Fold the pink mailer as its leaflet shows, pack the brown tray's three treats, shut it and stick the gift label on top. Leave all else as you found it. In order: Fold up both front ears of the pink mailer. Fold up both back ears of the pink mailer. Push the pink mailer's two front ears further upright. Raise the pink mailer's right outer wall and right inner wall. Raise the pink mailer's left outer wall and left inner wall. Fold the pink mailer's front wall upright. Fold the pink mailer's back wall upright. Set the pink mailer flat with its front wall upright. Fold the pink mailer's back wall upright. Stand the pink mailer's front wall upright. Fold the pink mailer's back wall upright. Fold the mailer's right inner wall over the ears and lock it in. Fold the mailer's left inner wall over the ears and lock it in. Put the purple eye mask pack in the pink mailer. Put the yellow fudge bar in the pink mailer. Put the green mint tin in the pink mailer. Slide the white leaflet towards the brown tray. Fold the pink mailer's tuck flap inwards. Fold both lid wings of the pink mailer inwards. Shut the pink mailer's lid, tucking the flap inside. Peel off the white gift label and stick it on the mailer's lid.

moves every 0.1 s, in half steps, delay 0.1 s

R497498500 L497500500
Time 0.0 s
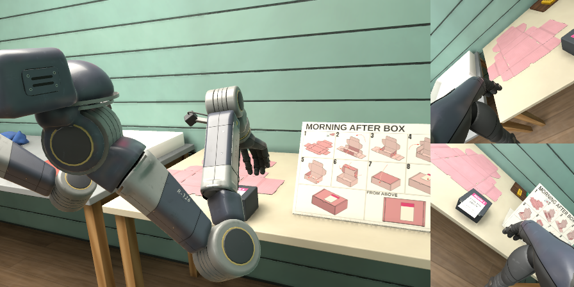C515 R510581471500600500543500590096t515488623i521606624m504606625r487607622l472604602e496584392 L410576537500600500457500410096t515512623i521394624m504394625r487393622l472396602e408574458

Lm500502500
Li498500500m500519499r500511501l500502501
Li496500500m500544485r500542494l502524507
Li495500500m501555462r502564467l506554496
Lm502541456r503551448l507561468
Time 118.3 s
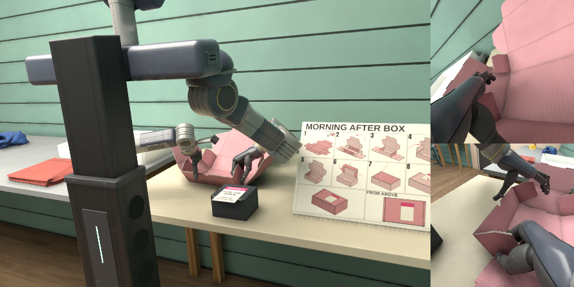C515 R513626585480587455411503545000t516543622i521556625m504556624r488552622l472554609e543577524 L472620608501598518496518402096t515536606i521370607m504370608r488369605l469375584e393587584

R499520496497500502500t500508497
R502522496496500501500r499502501
R502524496494500499500i499494498m500497499r499502501
R504524495
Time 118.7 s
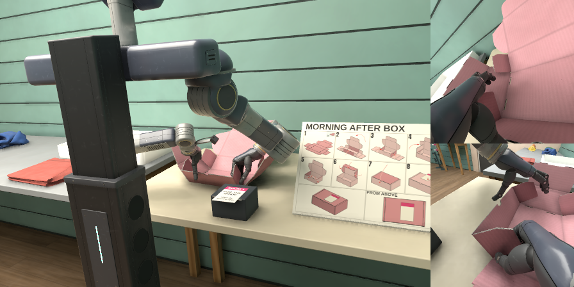C515 R512627586478585453411502545000t517543622i521555625m504555625r488548620l472554609e542576526 L471619608501598518496518402096t515536606i521370607m504370608r488369605l469375584e393587584

hold
hold
R505526494496500501500t500505498i500496498m500499499r500502502
R505530494493500500500t500501500i500499500m500500499r500501500
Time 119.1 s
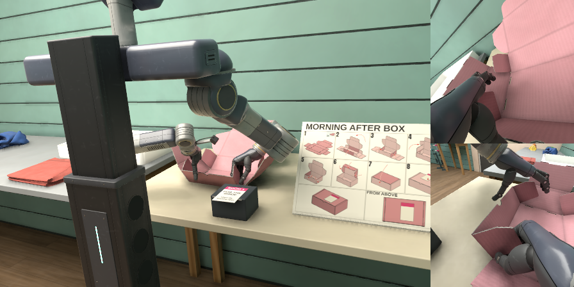C515 R512627586478585452410501544000t517543622i521556625m504555625r489547619l473553609e541576527 L471620608501598518496518402096t515536606i521370607m504370608r488369605l469375584e394587584

R505532494493502500500t500499500i500501500m500502500l500502500
R506534491491502502500t500498500i500503500m500503500r499505501
R505534489490502503500t499497500i500504500m500505501r499506503l496505501
R505536489t499495500i500505500m500509502r499509504l494510502
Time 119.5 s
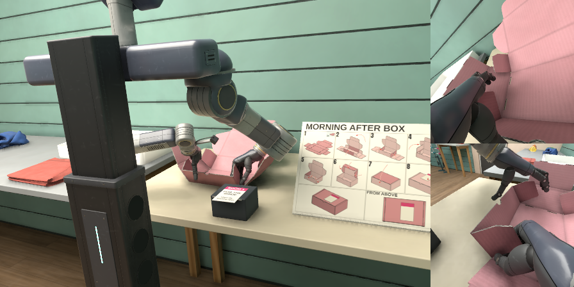C515 R512628586477584451410501544001t517540623i521557625m504555623r489545615l478552607e541575528 L471619608501598518496518402096t515536606i521370607m504370608r488369605l469375584e394587584

Rt499492501i500504501m500510503r499518507l494512502
Rt498491501i500503500m500512503r499519507l494514503
Ri500502500m500512504r498521508l494513503
R500534493490500500500t498491502m499511504r498520508l493514503
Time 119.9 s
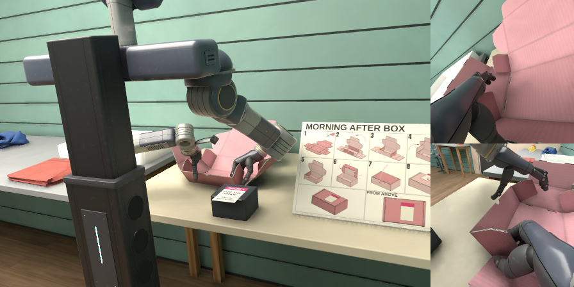C515 R513628586476584451411501545010t516536622i521562625m505559622r489549614l478556607e540575528 L472619607501598518496518402096t515536606i521370607m504370608r488369605l469375584e394587584

Rt498490502m499511504r498522508l492515503
Rt498490503m499511505r497524509l492516503
Rt498490502r497526509l491517502
Rt499496501m499508503r497520509l492512502
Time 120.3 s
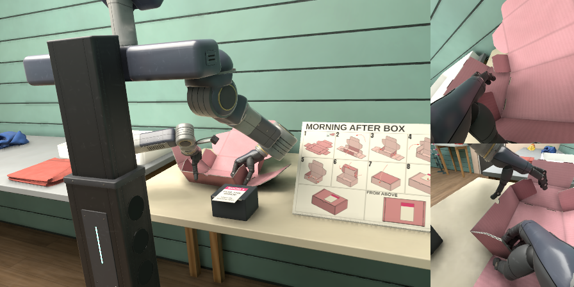C515 R514628586476583450411502546019t515529624i521563625m504563624r489554615l478562608e541575529 L472619607501598518496518402096t515536606i521370607m504370608r488369605l469375584e394587584

R492540493491498502500t500505499i500498500m500503502r498513507l494505502
R492544493490498503500t501512497i500496499m500500501r499510506l495502502
R494546495t500512497i500496499m500500501l495502502
R496546491486498501500t500507498r498507507l494499502
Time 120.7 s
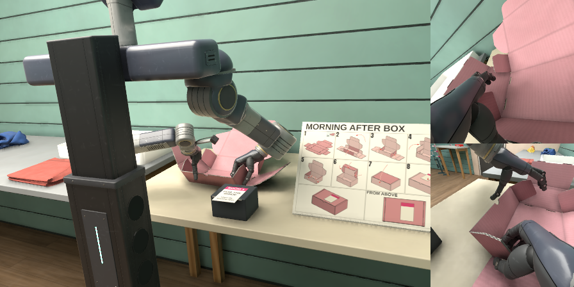C515 R513628587475583450411500545011t516535623i521560625m505561623r489551614l479561607e540575529 L471619607501598518496518402096t515536606i521370607m504370608r488369605l469375584e394587584

R497546490t500501500i500500501 L502502503
R499546488t500498501i500501501m499504502l493501502
Rr498510508
Rt500498501r498510508l494502502
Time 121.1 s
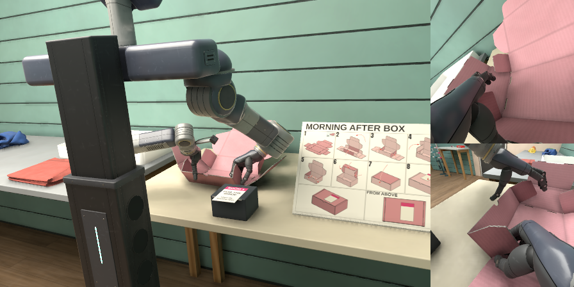C515 R512628587475583450410500544008t516537623i521560625m504559623r489547614l479557607e539574531 L471619607501598518496518402096t515536606i521370607m504370608r488369605l469375584e393587584

Rm500504503
hold
hold
R507544485r499509506l496501501 L506500501498502501500
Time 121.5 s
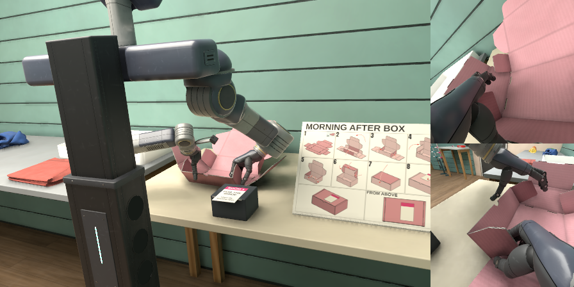C515 R512628587476583450410500544010t515535624i521560625m505558623r489546614l479556607e539574531 L471619607501598518496518402096t515536606i521370607m504370608r488369605l469375584e394587584

R506538488490502500500t500499500i500501500l496502502 L516490491487508502500
R505530489493502500500t500496500i500504500m499507502r499510506l496504502 L525480479475514503500
R504522492493502500500t500493500i500506500m499509502r499515506l495509502e500500500 L527480473469518505500
R504514495494502499500t500493500i500506500r499515506e502496503 L523484473469520505500
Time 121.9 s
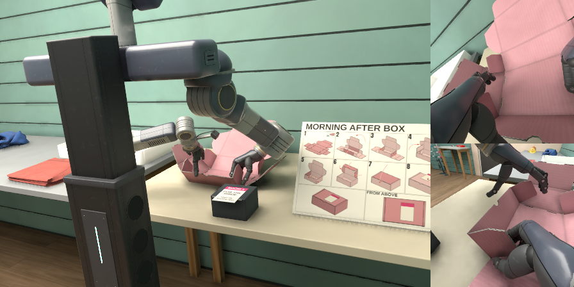C515 R512628587475583450410500544013t515533624i521562625m504559623r489547614l479557607e540575530 L474617604500600506489506401096t515536606i521370607m504370608r488369605l469375584e395586585

R500506497496502501500t499493501m500509503r498517507l495509502 L514490475470520507500
R496498501498500501500t499492501r498516506l494508502 L505496476470520507500
R496486501m500505502r498516506l494509501 L497504480470520507500
R500472500t499495501m500501500r498518505l494510501 L494510482472520509500
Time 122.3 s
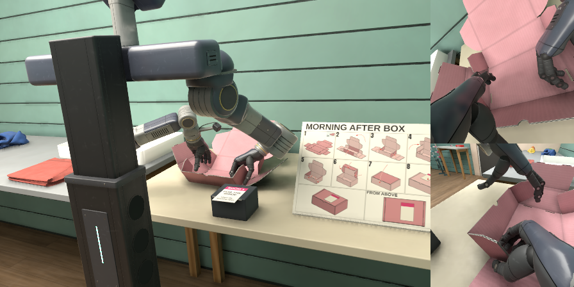C515 R513626588475583450410500545028t515525624i521567625m504569626r488562620l473568609e541574529 L477615597493598481472479406096t515536606i521370607m504370608r488369605l469375584e398584588

R502462499500500500500t499500500m500499499r498516504l498504500 L493510480474520509500
R500458497502500496500t500502500m500498499r500503501l501500500 L492512476474520509500e500492507
R501454494506500488500r501496499 L491514477473520510500
R498446491509502481500m500499500r501493499l501498500 L487518479474520512500
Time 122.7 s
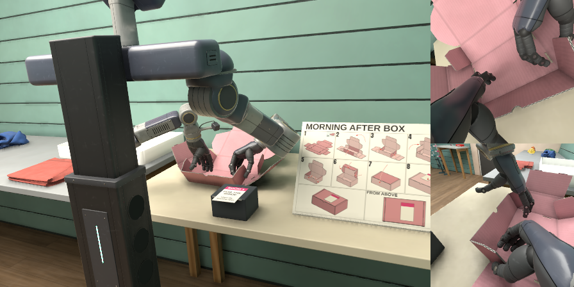C515 R513618588479585452410503544028t515525624i521567625m504568625r487572622l472571609e544573527 L475618592481591463461459418096t515536606i521370607m504370608r488369605l469375584e399583589

R499442488511502477500e528486477 L483518477475520511500
R499442488514502475500r500498500e529480481 L483516477480516510500
R498444487513502473500 L488510487488510507500
R496448488512502476500
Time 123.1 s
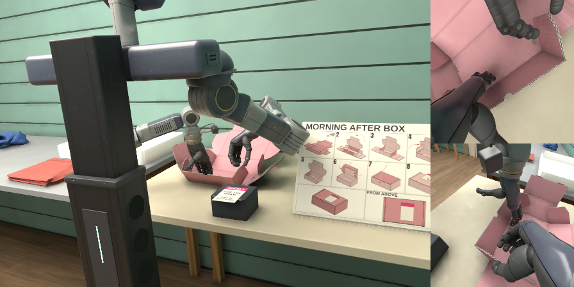C515 R514607586493591459413514547027t515526624i521567625m504568625r487568622l472570609e549570523 L472620588470583453455445430096t515536606i521370607m504370608r488369605l469375584e399583589

R497468492507500485500
hold
R499498498500500500500
hold
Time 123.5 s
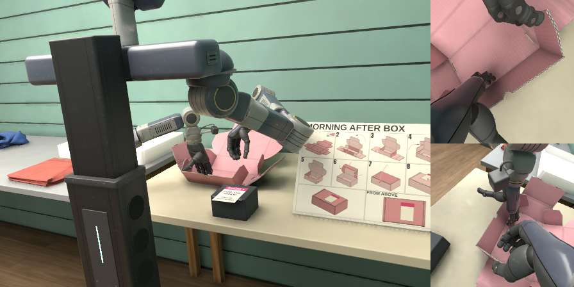C515 R514601585501593463414520548027t515526624i521567625m504568625r487568622l472570609e551568521 L471621588470583453455444431096t515536606i521370607m504370608r488369605l469375584e399583589

R499500498
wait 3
L499502498
hold
hold
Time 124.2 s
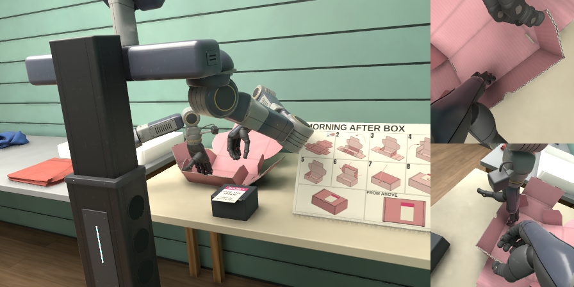C515 R514601585501593463414520548027t515526624i521567625m504568625r487568622l472570609e551568521 L471621588470583453455444430096t515536606i521370607m504370608r488369605l469375584e399583589

hold
Rt500499500i500502501m500499500
Rt500491502i499511503m500492496r500495497l500499500
Rt500478502i497525502m501479477r501481485l503486495
Rt500470500i495531499m502478461r503471464l506472480
Rt500471497i495526496m502487458r503479454l506472462
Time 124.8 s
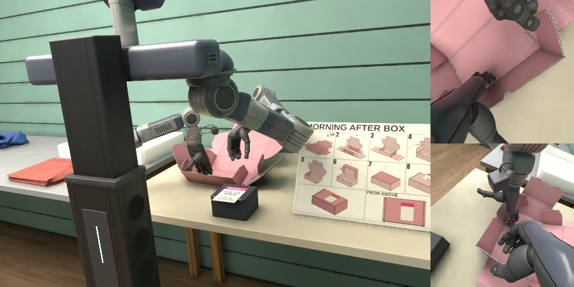C515 R514601585501593463414520548037t515517626i520580628m504557618r487560617l473566608e551568521 L471621588470583453455444430096t515536606i521370607m504370608r488369605l469375584e399583589

Ri497515496m501497473r502492462l502484459
Ri499506498r500500483l501497472
Rm500500496r500502494
Rr500501497l500501496
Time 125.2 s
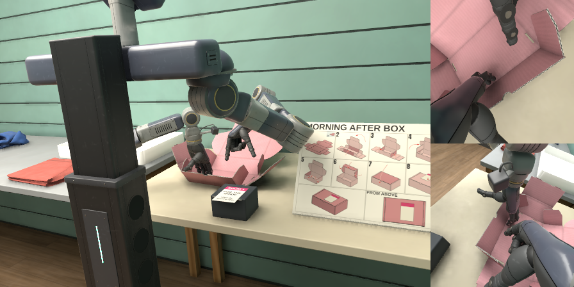C515 R514601585501593463414520548071t515489623i515605624m506544576r490539569l478538564e551568521 L471621588470583453455444430096t515536606i521370607m504370608r488369605l469375584e399583589

L491500502500502500500
Rl501500499 L475500511500506500500
L465500516500510500500
L463498514500510500500
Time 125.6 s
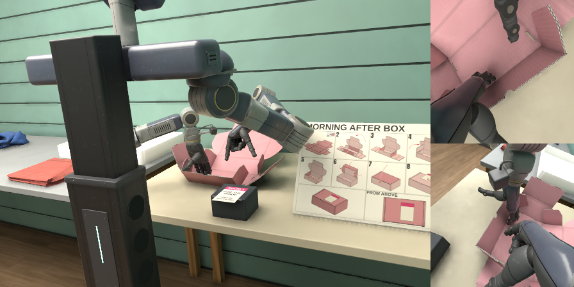C515 R514601585501593463414519548072t515488623i515605624m506544574r490540566l478539560e551568521 L469621589469583454454444431096t515536606i521370607m504370608r488369605l469375584e397584588

L465498506500506500500
L468500494
L471500484
L470500480e476504491
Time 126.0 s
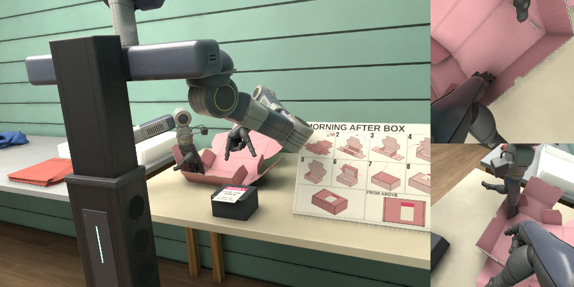C515 R514601585501593463414520548072t515488623i515605624m506544574r490540566l479539560e551568521 L462621591467583455450444434096t515536606i521370607m504369608r488369605l469375584e391585586

L470500480i500501500e476504491
L470498483m500501501
L470500483
L471500481
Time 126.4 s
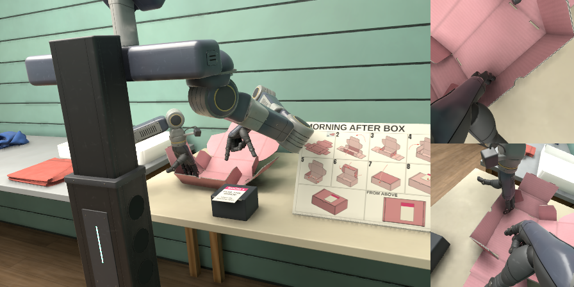C515 R514601585501593463414520548072t515488623i515605624m506544574r490540566l479539560e551568521 L456621587467583455450444433096t515536606i521370607m504369608r488369605l469375584e385587583

R507498490504506499500t500508501i500492501 L478500484
R524498475513520498500t500511501i500488501 L488500491i499501501
R536498464519530499500t500515501i500488501 Lm500501501
R539498459522530499500t500513500i500492499
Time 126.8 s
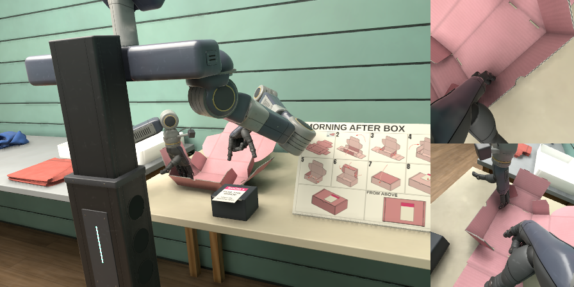C515 R516601583499595467418518554061t515495624i515597626m506544574r490540566l479539560e553570516 L451621584467583455450444434096t515536606i521370607m504369608r488369605l469375584e381588580

R538498460522530499500t500513500i500491499e499534411
R536496461522530499500t500513500i500489500
R534498462519532499500t500513500i500488500
R534498462519532499500t500511500i500488500
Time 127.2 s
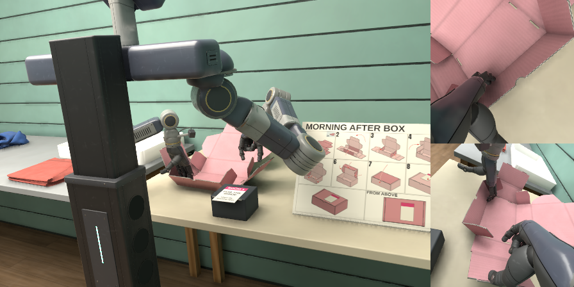C515 R524601575494599484433508574038t515511624i515584625m506544574r490540566l479539560e552579496 L451621584467583455450444434096t515536606i521371607m504370608r488369605l469375584e381588580

R536498461520530497500t500501500i500496500
R536498461520530497500t501504499i501493499m500500499r500500499l500500499 Li501500500
R536498461520530497500t501500500i500497500m500499500r499500500l499500500
R534500462519530499500t500503500i500496500l500500501
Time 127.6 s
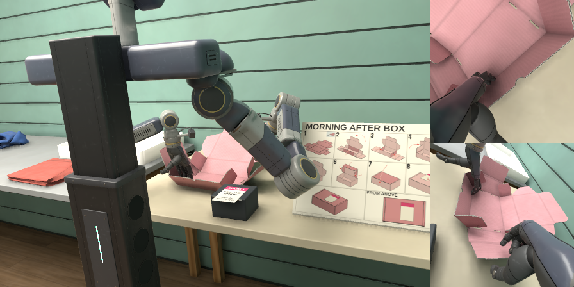C515 R534601567494600503455494589024t515520624i516573625m506544574r490540566l479539559e539591476 L451621584467583455450444434096t515536606i521370607m504370608r488369605l469375584e381588580

R526500471514524499500t499500500i499500500m500500501l500500501e444528461
R511498485t500510498i501491498m500500499r500500499l501500499
R502498496502502499500t500502500i500499500m500501500r501500500l501500500
Rt501507499i501493499m500500499r500500499l500500499 Lm500501500
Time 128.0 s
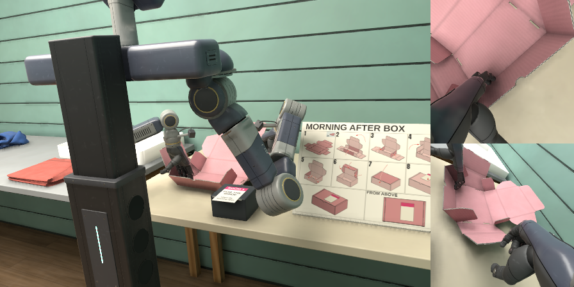C515 R538600562495599513468486594016t515525623i516568624m506543574r490540566l479539559e531594471 L451621584467583455450444433096t515536606i521370607m504370608r488369605l469375584e381588580

Rt500497501i499504501m500500501r500500501l500500501
Rt500506499i500494499m500500499r500500499l500500499
Rt499497501i499504501m500500501r500500501l501500500 L500500500500502500500
L505500511500512500500m500499500
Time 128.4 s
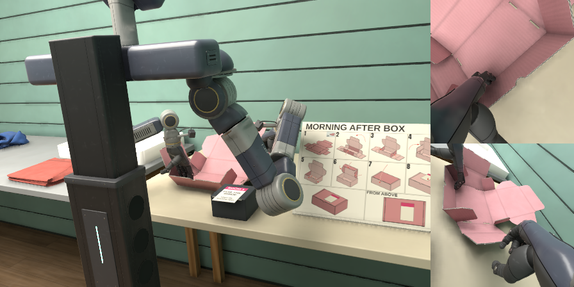C515 R538601563496599513468486594012t515528623i516566625m506543573r490540566l479539559e531594471 L451621584466583455450444434096t515536606i521370607m504370608r488369605l469375584e382588580

R494502499l500500501 L514500522500522500500
R481510504t500498500i500501500 L515502524500524500500
R467518509500498500500 L510506517500522500500
R465522510 L500514507
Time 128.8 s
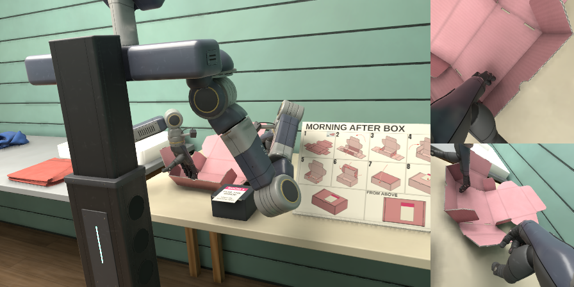C515 R535603564495599513467486594018t515524624i515570625m506543574r490540567l479539560e529596472 L454621589459583462440444443096t515536606i522370607m503373610r488369605l469375584e384585585

R468524511 L495522496500504500500m501495498
R475524511r500500499 L494520492i499500500
R481522511 Lm501492498
R485522513 L495516496m501491498
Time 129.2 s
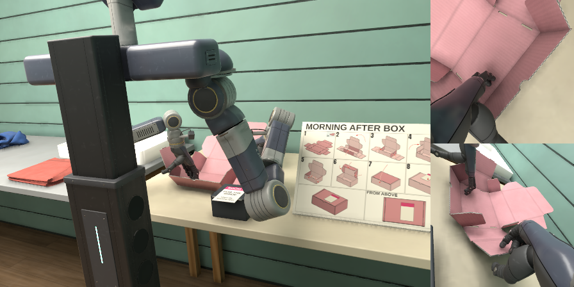C515 R529608566495599513467486593018t515524624i515570625m506543574r490540566l478539560e523599473 L454622589461585465437448442096t515536606i521370607m503375609r488369605l469375584e383585583

R482516513 Lm501490497
R475492516 Lm501489497
R468468521 Lm502488497
R463458524 Lm502487496
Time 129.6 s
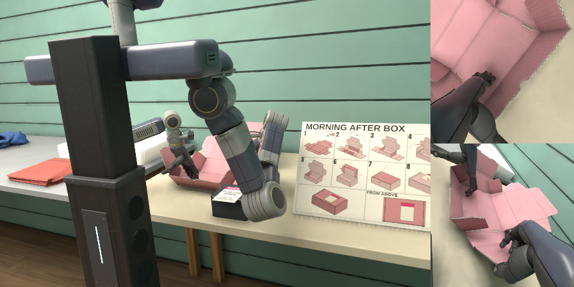C515 R525608569495599513467486593018t515524624i515570625m506543574r490540566l478539560e522600474 L454623589462586465437448442096t515536606i521370607m503375609r488369605l469375584e382586583

R460460527497500500500 Lm502486496
R459466528496500498500 Lm502485496
R455470530494500499500e552476547 Lm502484495
R454476532494500499500e547474554 Lm501484494
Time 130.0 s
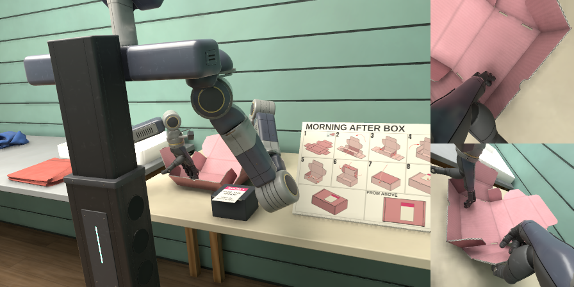C515 R515599575496599510467490594018t515523624i515570625m506543574r490540566l478539560e535595484 L454622589462586466437448442096t515536606i521370607m504374609r488369605l469375584e382586583

R452482533493500498500e537476560 Lm501483493
R450488534493500498500e527476564 Lm501482493
R449490535493500498500 Lm501482492
R449498535493500498500 Lm501481492
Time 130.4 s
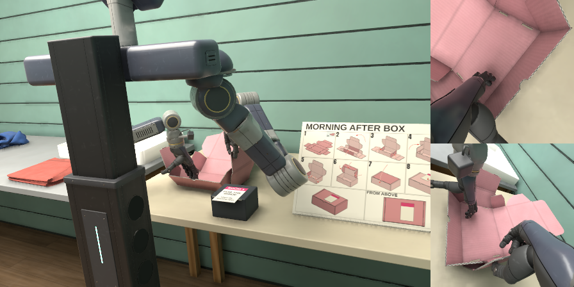C515 R505596581498600505467495594019t515523624i515570625m506543574r490540566l478539560e541591494 L454622589462586466437448442096t515536606i521370607m504374609r488369605l469375584e382586583

R449502535493500498500
R454508532494500499500
R457512529497500500500t501501500 Lm501481491
R459514528
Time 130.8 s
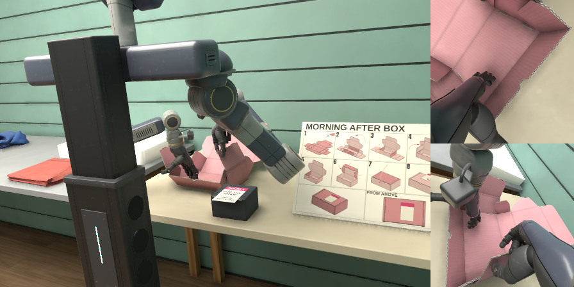C515 R495597588500600500467500594019t514523624i515570625m506543574r490540566l478539560e542587508 L453622589462586466437448442096t515536606i521370607m504373609r488369605l469375584e382586583

R467512522 Lm501480491
R508496497 Lm501480490
R551478468e522496462
R570464456
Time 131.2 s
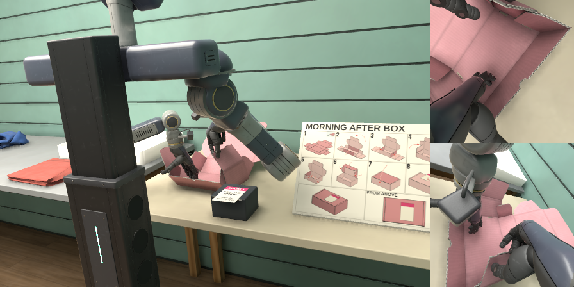C515 R494596588500600500467500594019t515523624i515570625m506543574r490540566l478539560e542586510 L453622589462586466437449442096t515536606i521370607m505373609r488369605l469375584e382586583

R568456457t501502500 Lm500480490
R560444463t501501500 Lm500480489
R550442471497498500500t500501500
R525474484491488502500t500505499i500495499m500500499l500500499 Lm500479489
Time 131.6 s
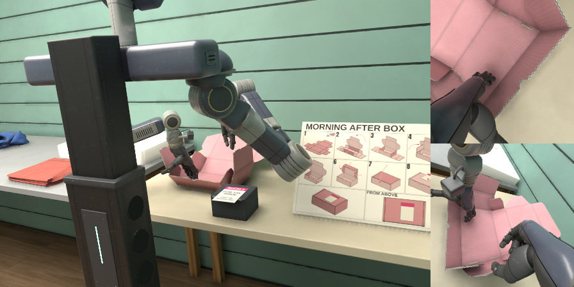C515 R507585580500600500466500594018t516524624i515570625m506543574r490540566l478539560e548582504 L453622589461586466437448442096t515536606i521370607m504372608r488369605l469375584e382586583

R504512495486476505500t500509498i501491498m500500497r500500497l501500497
R494530502484470505500t500502500i500499500m500500499r501500500l501500500
R491532502484470505500t499496501i499504501m500500501r500500501
R491532502484470505500i499505501
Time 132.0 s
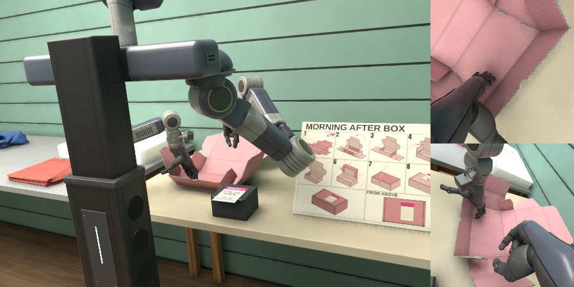C515 R507588579498600491450507587011t515529623i516565624m506543573r491540565l479539559e549581505 L453622589461586466437448442096t515536606i521370607m504372608r488369605l469375584e382586583

R491532502484470505500 Lm501479489
R491532502484470505500t500499500
R491532502485470506500
R493532500485470506500e502486523 Lm501479488
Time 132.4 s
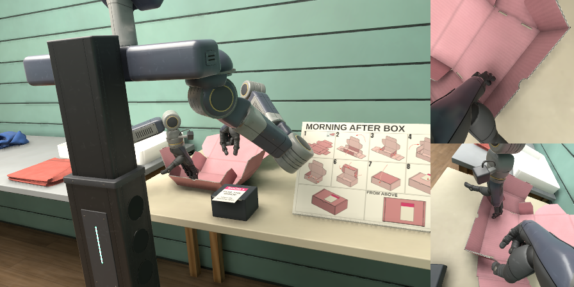C515 R505595578498597478432515571017t515525624i515569625m506543574r490540566l479539560e548579510 L453622589461586466437448442096t515536606i521370607m504372608r488369605l469375584e382586583

R493532500484470505500
R491534502484470505500
R491530502485472506500
R494518499491484504500 Lm500484492
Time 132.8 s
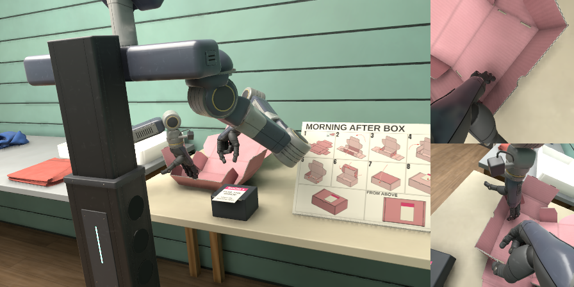C515 R503603578501594465415519549017t515525624i515569625m506543574r490540566l479539560e547577517 L454622589462586466437448442096t515536606i521370607m505367605r488369605l469375584e382586583

hold
Lm500488495
Lm499493498
Lm499500503
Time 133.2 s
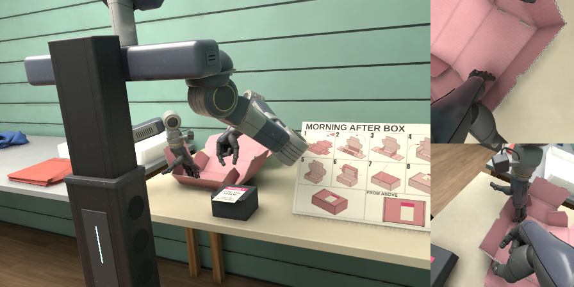C515 R503604577501593463414519547017t515525624i515569625m506543574r490540566l479539560e547577518 L454623589462586466437449442096t515536606i521370607m505355598r488369605l469375584e382586583

Lm499503506
R500502503 L495514494m500506508
Lm500508510
Lm500510511
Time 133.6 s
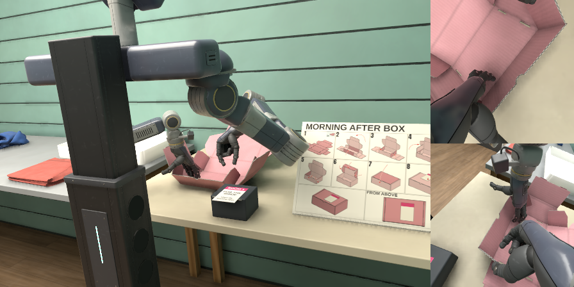C515 R503604578501593463414519548017t515525624i515569625m506543574r490540566l479539560e547577518 L454622590463586466436450441096t515536606i521370607m503353599r488369605l469375584e382586583

Lm500511510
Lm501514511
Lm501517512
R500510500 Lm501519513
R502528503 Lm501521514
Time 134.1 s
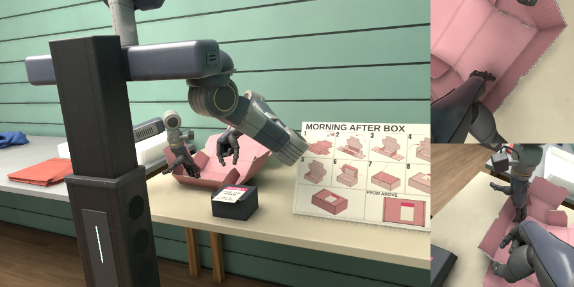C515 R503604578501593463414519548017t515525624i515569625m506543574r490540566l479539560e547577518 L455623590463587467436450441096t515536606i521370607m503355600r488369605l469375584e382586583

R505540506 Lm501524514
R505544506500502500500 Lm501527515
R504534505 Lm501528513
R501516502 Lm501524511
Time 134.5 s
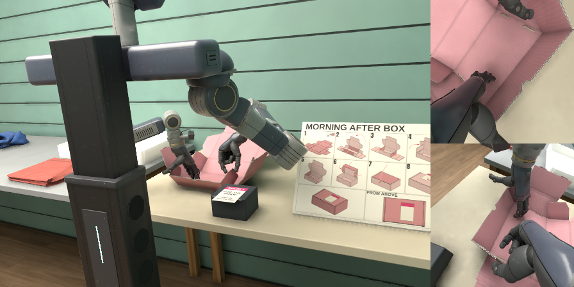C515 R504613579500593463415519548017t515525624i515569625m506543574r490540566l479539560e545580516 L455623590463586466436450441096t515536606i521370607m504373609r488369605l469375584e382586583

Lm500516507
R499500498 Li501501501m500506503
Rt500505500i500496500 Lm499487496
Li501503503m499484494
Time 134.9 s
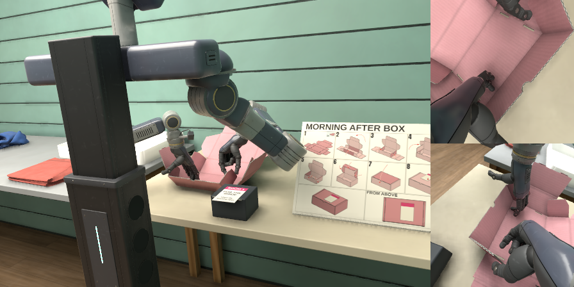C515 R504614579500593463415519548016t515525624i515568625m506543574r490540566l479539560e545580516 L454623589462586465437448442096t515536606i520368604m505387616r488369605l469375584e382586583

Rt500505500i500496500 Li502504504m499483493
Rt500504500i500496500 Li502505505m500482492
Rt500504500i500496500 Li502506505m500482492
Rt500504500i500496500 Li502507505m500482492
